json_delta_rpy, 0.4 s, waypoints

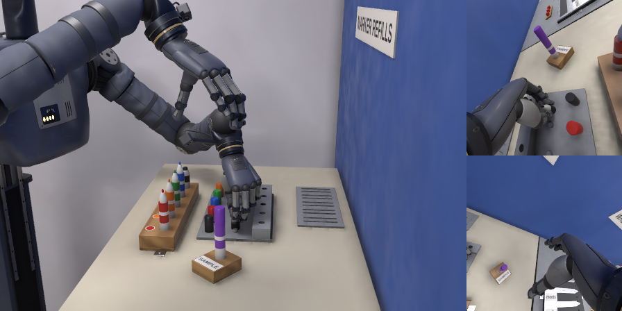R 580 -131 324, 0 0 -100, 100 0 0, 96, tips 15 -12 123, 21 106 124, 4 106 125, -13 107 122, -28 104 102. L 538 85 42, 0 0 -100, -72 70 0, 12, tips 15 -32 124, 24 -59 125, 7 -59 125, -10 -40 66, -22 -39 59. Base. Camera 945 -867 517, -38 87 -31, 92 39 -1

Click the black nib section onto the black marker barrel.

{"right": {"position": {"x": -0.1, "y": 0.0, "z": 0.0}}, "left": {"position": {"x": 0.4, "y": -0.1, "z": 0.4}, "rotation": {"roll": 0.0, "pitch": -0.1, "yaw": 0.0}, "grip": 0.07, "thumb": {"thumb_x": -0.1, "thumb_y": -2.6, "thumb_z": 0.3}, "index": {"index_x": 0.2, "index_y": 3.5, "index_z": 0.3}, "middle": {"middle_x": 0.1, "middle_y": 3.6, "middle_z": -0.4}, "ring": {"ring_x": 0.0, "ring_y": 0.1, "ring_z": 0.0}, "little": {"little_x": 0.2, "little_y": 0.0, "little_z": 0.1}}, "base": {"forward": -0.1, "left": 0.0, "turn_left": 0.0}}
